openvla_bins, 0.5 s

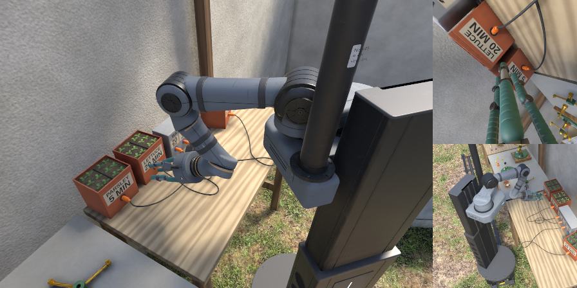R -214 96 927, -78 13 62, 45 80 40, 32. Base. Camera 1590, -4 -77 -63

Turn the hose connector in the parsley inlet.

78 180 102 124 137 133 64 128 128 128
